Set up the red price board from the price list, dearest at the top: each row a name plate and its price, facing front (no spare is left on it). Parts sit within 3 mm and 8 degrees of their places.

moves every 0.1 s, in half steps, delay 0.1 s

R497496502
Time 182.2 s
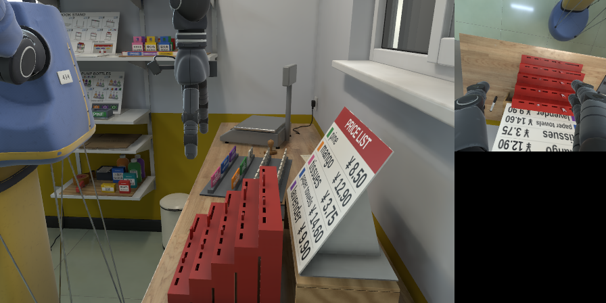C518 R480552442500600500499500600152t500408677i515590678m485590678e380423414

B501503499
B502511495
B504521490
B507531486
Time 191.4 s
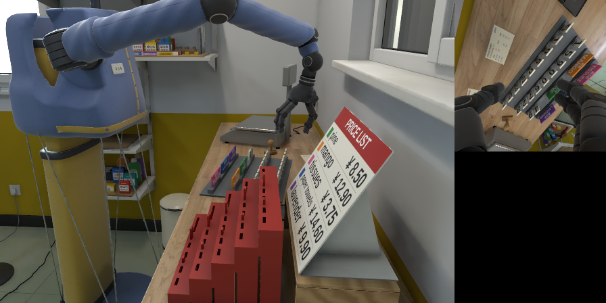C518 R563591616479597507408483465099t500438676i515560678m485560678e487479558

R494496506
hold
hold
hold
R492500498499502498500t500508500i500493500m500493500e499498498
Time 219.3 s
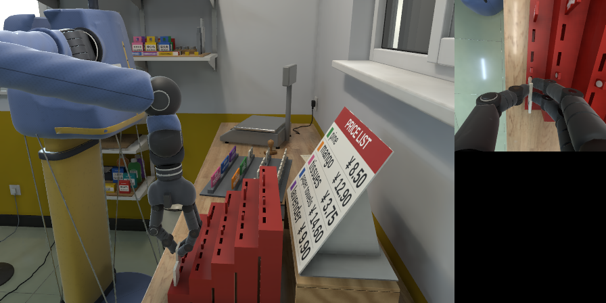C518 R466623451505600499599494491000t500489676i515511678m485511678e357509453

R500506504
R499506503
R497506502
R498508504
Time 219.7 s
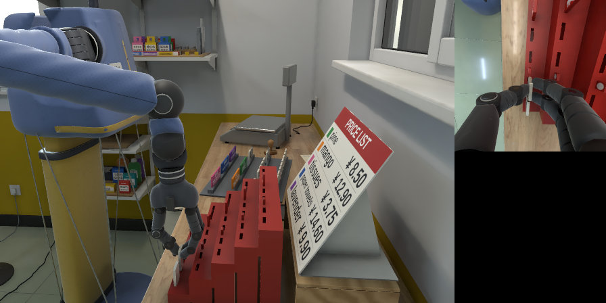C518 R467625451505600500599495492000t500489676i515511678m485511678e359508453

R499508503
R499506503
R499506503
R498504504
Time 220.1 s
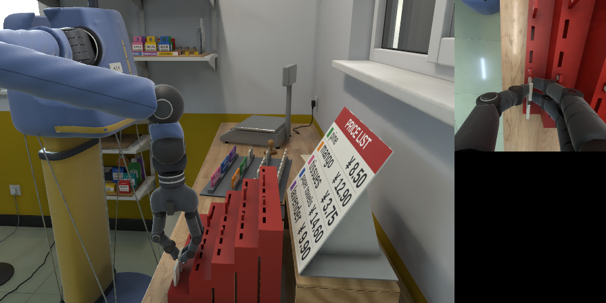C518 R467628451505600500599495492000t500489676i515511678m485511678e359509453

R498504504
hold
R499500503
hold
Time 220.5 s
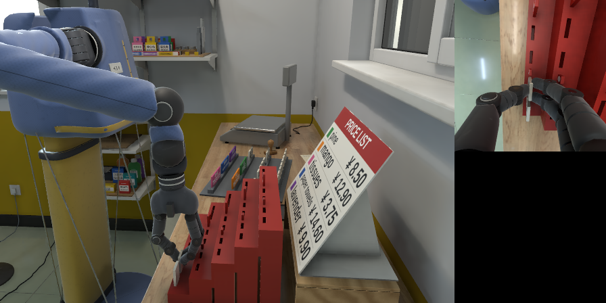C518 R467629451506600500599494492000t500489676i515511678m485511678e360509453

hold
Rt500519491i500484493m500484493
R498498504t500508497i500494498m500494498
R498496504t500499500i500501500m500501500
R499494503t500498500i500502500m500502500
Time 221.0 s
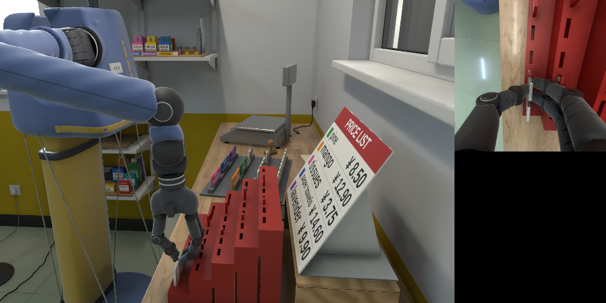C518 R467629451506600500599494492000t500489676i515511678m485511678e360509453

R499488503t500497500i500503500m500503500
R498478504t500497500i500504500m500503500
R498462508500498500500t500489500i500510500m500510500
R500450516500496500500
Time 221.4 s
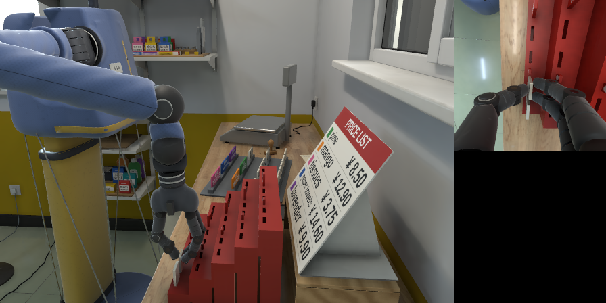C518 R467627451506600500599494492007t500485676i515515678m485514678e359509453

R508448542500488500500i500506500
R516450567500478500500e517482502
R521456587500470500500e527476503
R526460596500466500500e539482503
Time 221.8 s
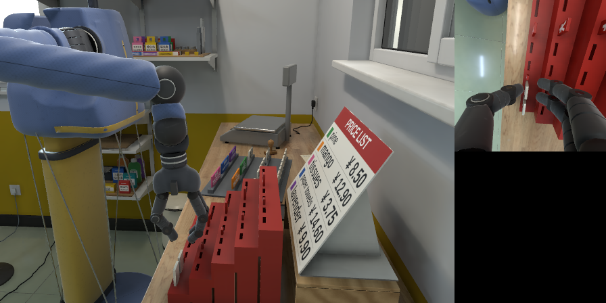C518 R469617459506600500600494501025t500475676i515523678m485523678e359506453

R529466599501464502500e549482504
R529474594501464502500e551480505
R530478591500464500500e552484507
R529482590500464500500e555482507
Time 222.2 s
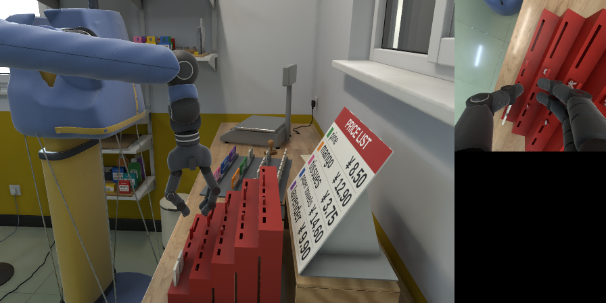C518 R475610479506600501596494527026t500475676i515523678m485523678e368502454

R531488586503464501500e559484510
R534488582503462501500
R534490579502462499500
R533492578502464499500
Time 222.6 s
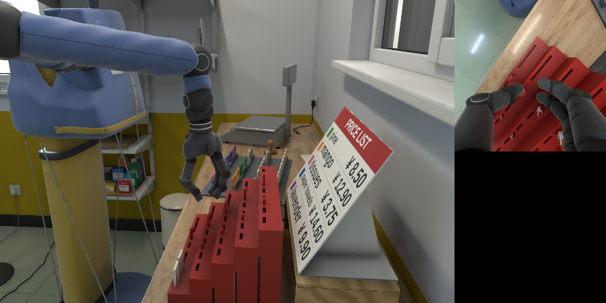C518 R483608497505600503585494552026t500475676i515523678m485523678e382497456

R532496576500464500500e563484517
R533498573500464500500e568484521
R533498573500464500500e566486522
R535500572502464499500
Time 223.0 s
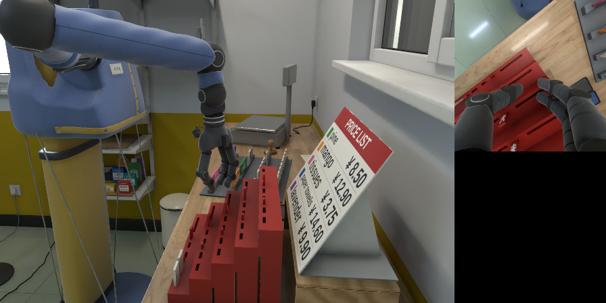C518 R490607513504600504567494574026t500475676i515523678m485523678e396494460

R535500572502462499500
R536500570502462499500
R537500569500464500500
R537502569500464500500e567490533
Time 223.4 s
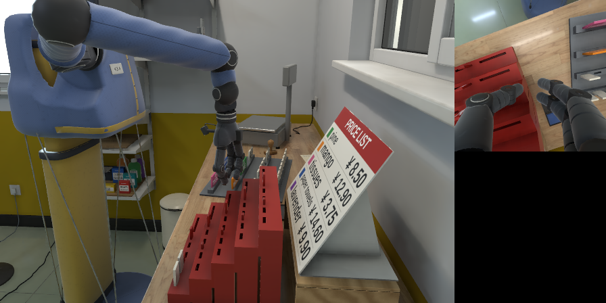C518 R499608528503600505544494590026t500475676i515523678m485523678e411491466

R537504569502464499500e564490535
R537504569502464499500
R539504568500464500500
R541504567499464498500
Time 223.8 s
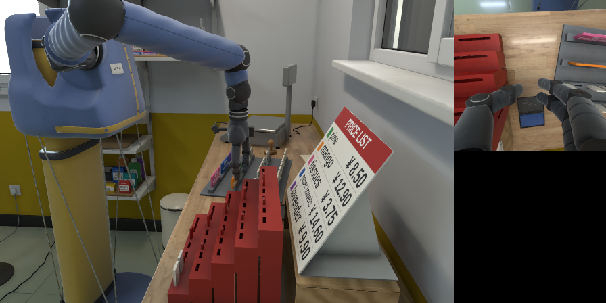C518 R507609543501600506518494598026t500475676i515523678m485523678e427489474

R543506565501464497500e562498543
R542508564502464499500e562496547
R542506564500462500500
R543506565500462500500
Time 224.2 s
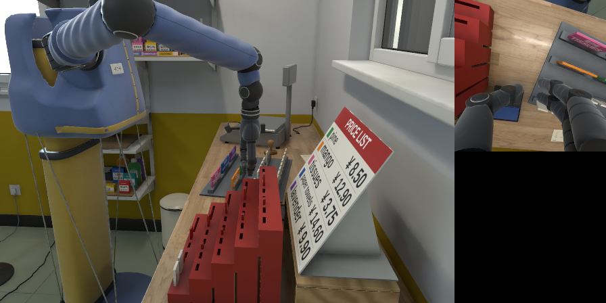C518 R517611556499600506491494599026t500475676i515523678m485523678e441488484

R542506568501464497500
R540506569501464497500
R538504570500464500500e557496559
R538504573500464500500e559494565
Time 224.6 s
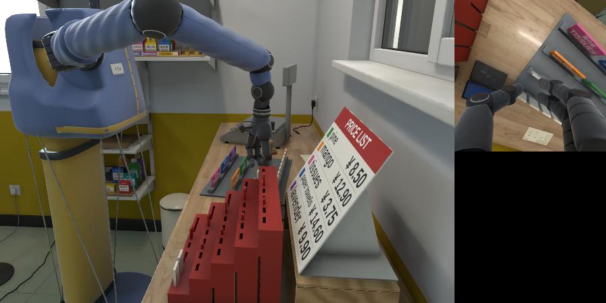C518 R526613571497600506463493593026t500475676i515523678m485523678e455488497

R537504576499464498500e557500566
R535506577499464498500e552500567
R533504578502464499500
R534502579502464499500
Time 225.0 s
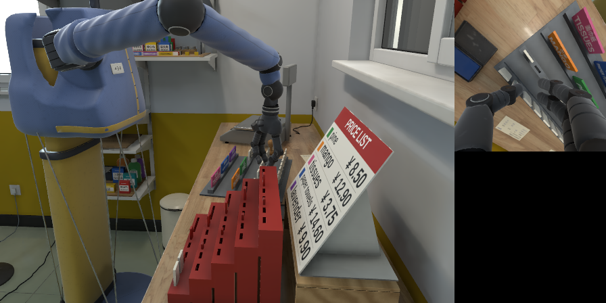C518 R535615586496600505440493579026t500475676i515523678m485523678e467486512

R535502581500464500500
R536504586499464498500e549500585
R538504589499462498500e547496593
R536504590499462498500e545504594
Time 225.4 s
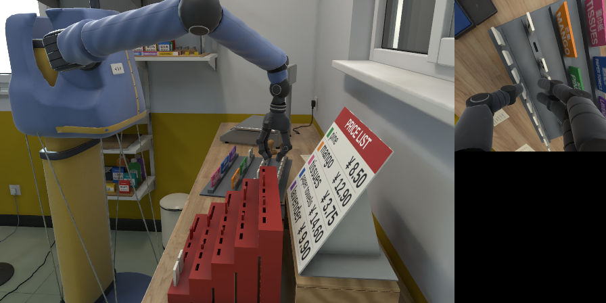C518 R543616604494600504420493560026t500475676i515523678m485523678e478486529

R536504595500464500500e542508596
R537506596502466499500e539506602
R538508594501468497500
R534508587499474498500
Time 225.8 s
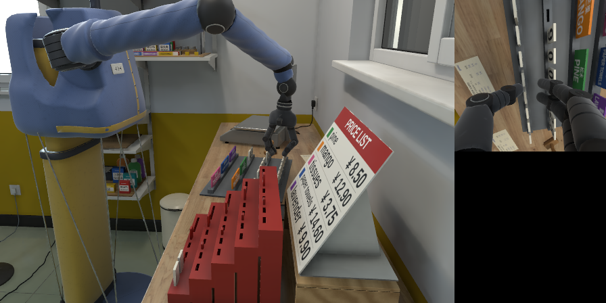C518 R551618624493600502407492536026t500475676i515523678m485523678e487486551

R529508574499486498500
R521510560
R513512539
R506514522
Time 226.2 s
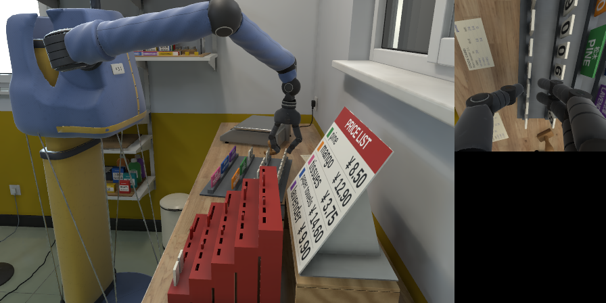C518 R558620639493600501403493524026t500475676i515523678m485523678e492489568

R502510508
R499506503
hold
hold
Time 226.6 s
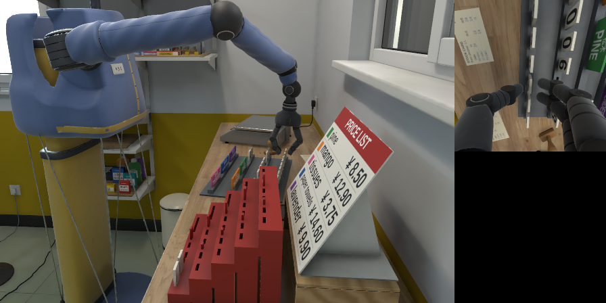C518 R559623642493600501403493524026t500475676i515523678m485523678e493491571

hold
R496508505t500504500i500495500m500495500
R496520505
R498526504t500504500i500495500m500495500
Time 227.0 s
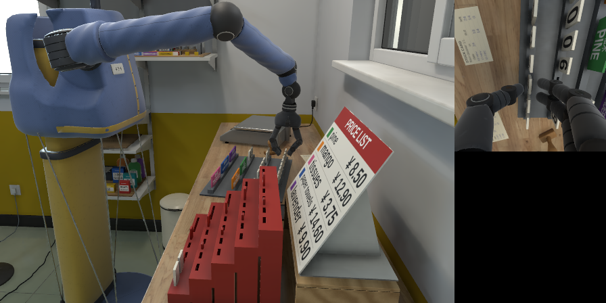C518 R559624642493600501403493524022t500477676i515521678m485521678e493492571

R498526504t500504500i500495500m500494500
R498518504t500504500i500495500m500495500
R499508503t500504500i500495500m500494500
R499502503t500504501i500495500m500494500
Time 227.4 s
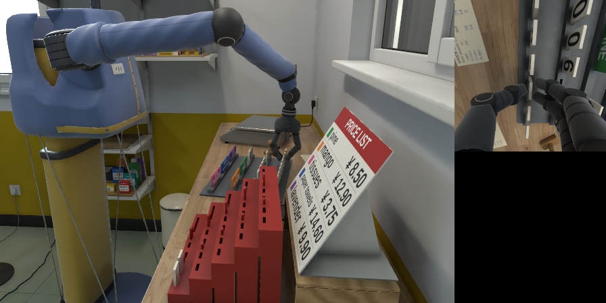C518 R559629642493600501403493524011t500482676i515515678m485515678e494496572

Rt500504501i500495500m500494500
Rt500505500i500495500m500494500
Rt500501499i500498499m500499499
Rt500510495i500493496m500492496
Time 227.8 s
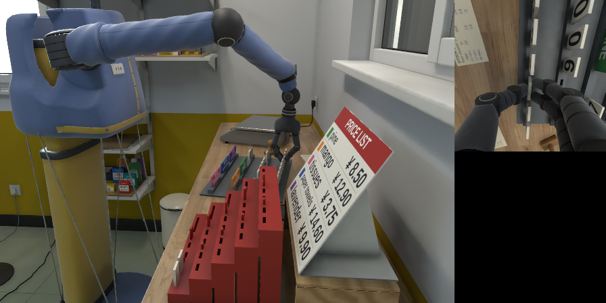C518 R559630642493600501403493524003t500485677i515511679m485510679e494496572

Rt500520490i500486493m500485492
R498496501t500527486i500481491m500479490
R498490501
R498484504t500525487i500481491
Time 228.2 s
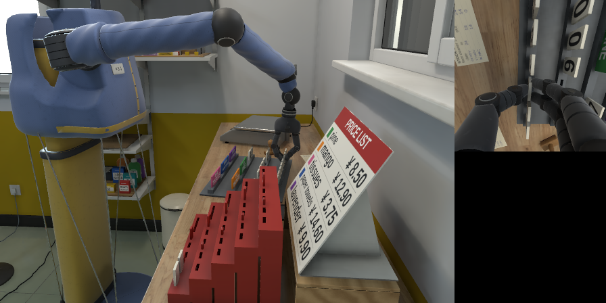C518 R559630642493600501403493524000t500487676i515510677m485509678e494496572

R498476504t500524487
R498464501e498478504
R497454499
R490440499500502500500
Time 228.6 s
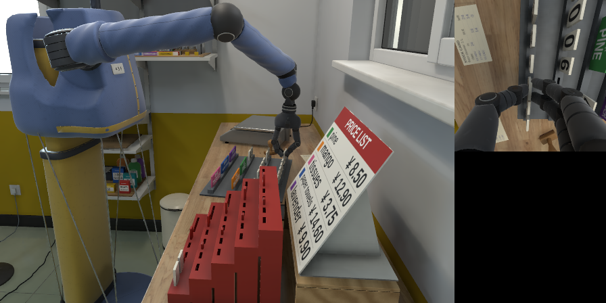C518 R559624642494600501403494524000t500488676i515510677m485509678e493492571

R481432488500508500500
R462434462501520502500
R443450438501530502500
R437468423501534502500e469484402
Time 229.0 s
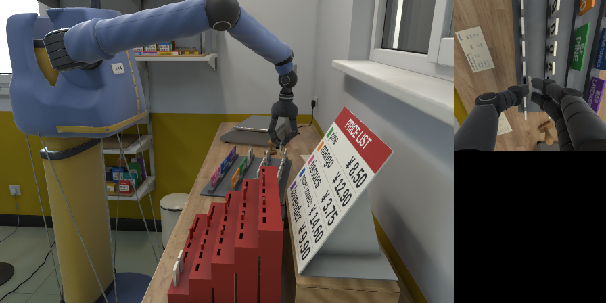C518 R553611637494600502406494534000t500488676i515510677m485510678e490484563

R439484422501536502500e466496402
R444494424499538503500
R450498425499538503500
R452498429499538503500
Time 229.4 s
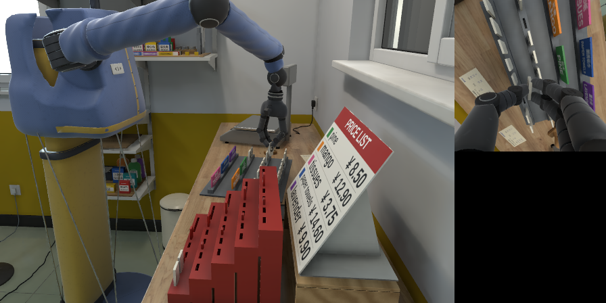C518 R541608619495600504419493558000t500488676i515510677m485509678e482482540

R452498429499538503500
R453498428498538501500e458508423
R455498431500538500500e454506425
R457498435500538500500
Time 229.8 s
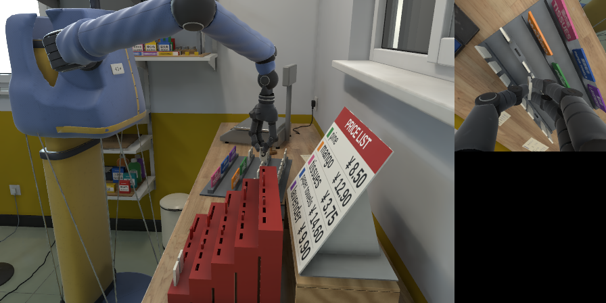C518 R531608603496600505439493579000t500488676i515510677m485509678e473484521

R459500433499538503500
R460500435499538503500
R461498437500538500500
R460498435500538500500e448512438
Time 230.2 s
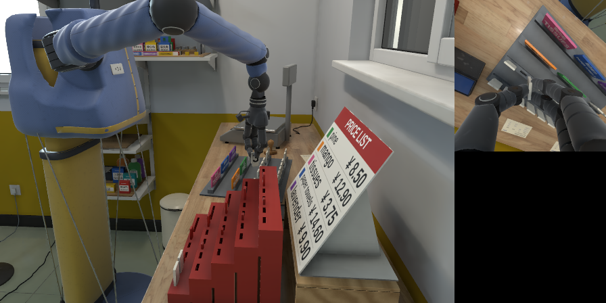C518 R523608588498600507464493593000t500488676i515510677m485509678e462486505

R460498435500538500500e444508440
R461498437500538500500
R462498439499538503500
R462498439499538503500
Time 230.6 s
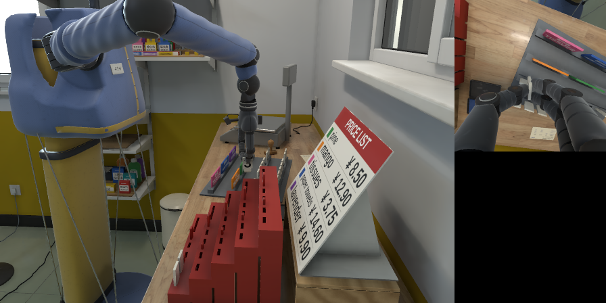C518 R514608574500600507492493599000t500488676i515510677m485509678e450488492

R462498439498538501500e440510449
R462498439500536500500e437508451
R462496439500536500500e435510452
R462496439498538501500e437512455
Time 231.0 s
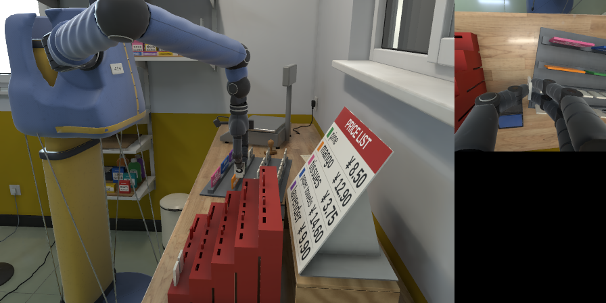C518 R505608558502600507524493597000t500488676i515510677m485509678e433490478

R462494439498538501500e433510456
R462494439500538500500e429512458
R462492439500538500500
R461490437498538501500
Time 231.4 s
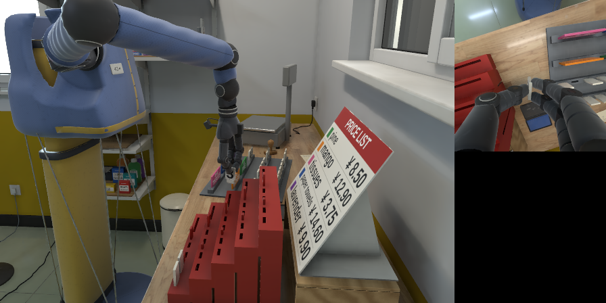C518 R498608546504600507547492588000t500488676i515510677m485509678e422492471

R461490437498538501500
R461490437498538501500e428512468
R462490434498538501500t500523488m500479489e427510470
R465492432500538500500e428508475
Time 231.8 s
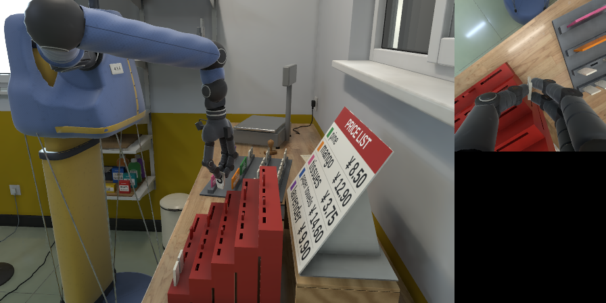C518 R490606531505600505570493571000t500488676i515510677m485509678e406494463

R468496428500538500500
R470500427498538501500
R470502425498536501500
R471506422498536501500
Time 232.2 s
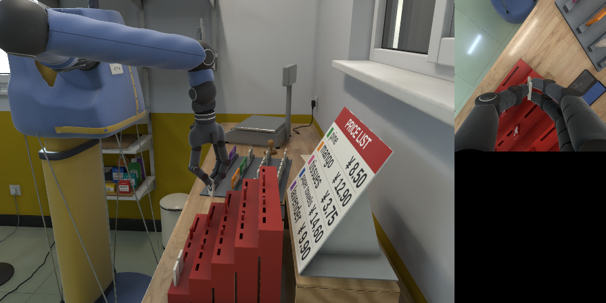C518 R483606515506600503588493548000t500488676i515510677m485509678e391497458

R472510419500538500500e434520485
R471512418500538500500e435518487
R471512415498538501500e437520488
R468518410498538501500e442522492
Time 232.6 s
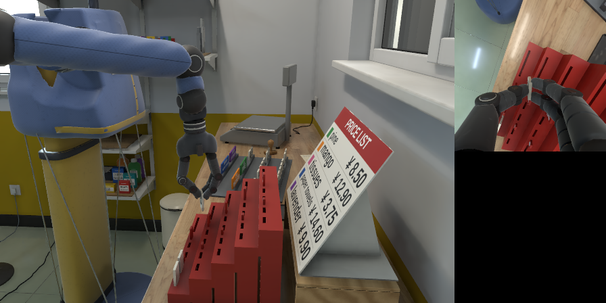C518 R477609496507600502597493521000t500488676i515510677m485509678e376501455

R469522407497538499500e443524494
R471524410497532499500e445524493
R474526420497524499500e459520496
R479528436498514501500e467516496
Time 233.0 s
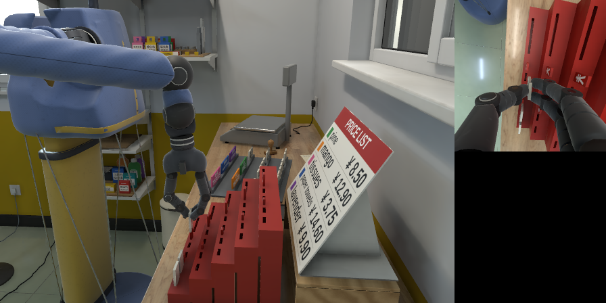C518 R471614476507600500600493496000t500488676i515510677m485509678e364506453

R485528453e477516497
R491522473e487508498
R494520490e495508499
R497510499e497502499
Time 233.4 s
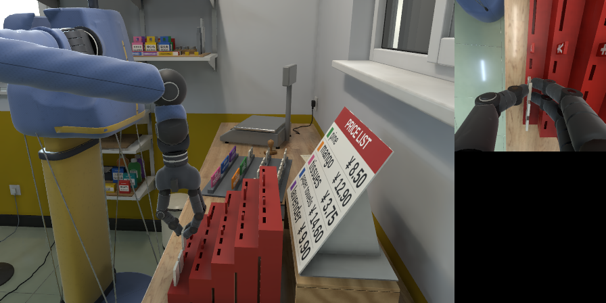C518 R468621467506600500599494492000t500488676i515510677m485509678e360508453

R499506503499500498500
R499500503
hold
hold
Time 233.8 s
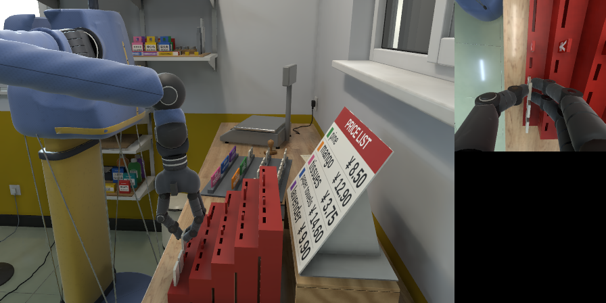C518 R468623466507600499599493492000t500488676i515510677m485509678e359508453

hold
R501498502
R504502502500498500500
R504504502
R502506503
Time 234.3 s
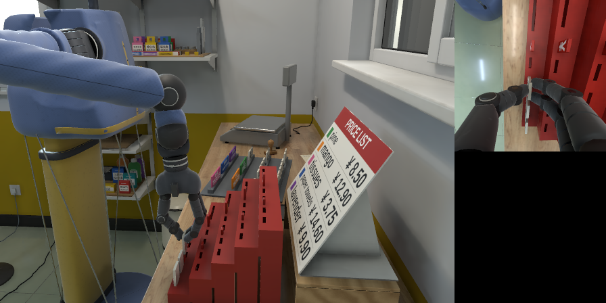C518 R468624466507600500599493492000t500488676i515510677m485509678e360508453

R499506503
R498508504
R498508504
R499508503
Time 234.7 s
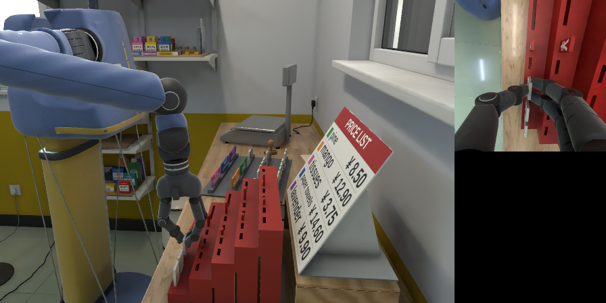C518 R469626466507600500599493493000t500488676i515510677m485509678e361509453

R499506503
R499506503
R499504503
R499504503
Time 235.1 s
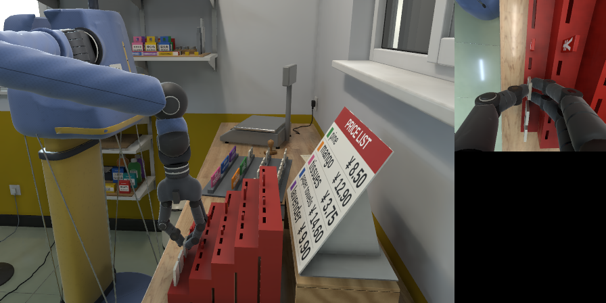C518 R469628466507600500599493493000t500488676i515510677m485509678e361509453

R498502504
hold
hold
Rt500520490i500483492m500481491
R499498503t500508497i500493498m500492497
